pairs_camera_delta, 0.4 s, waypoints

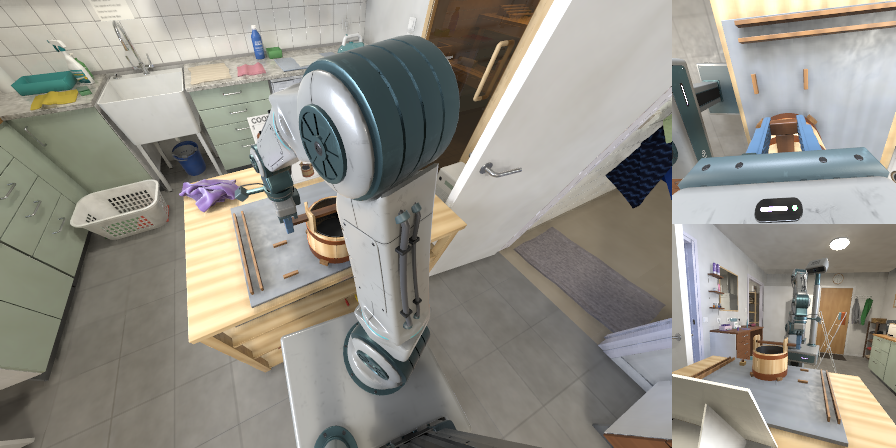R -140 -1 653, -1 63 78, -41 -71 57, 35. Base. Head -18 51. Camera 1548, 0 -63 -78

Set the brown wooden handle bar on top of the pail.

position x=+18 y=-6 z=+5 rotation rx=+0.0 ry=+0.2 rz=-0.2 grip=-10 | base forward=+0 left=+0 turn_left=+0.0
